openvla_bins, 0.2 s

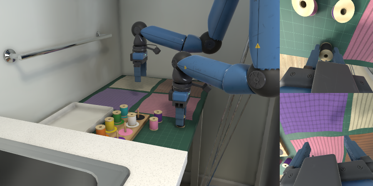R 5 -82 1158, 3 94 35, 27 -34 90, 94. L 156 101 896, 3 94 35, 35 -34 87, 37. Base. Camera 437, -3 -94 -35

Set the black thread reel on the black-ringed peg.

128 128 128 128 128 128 255 128 128 128 128 128 128 73 128 128 128
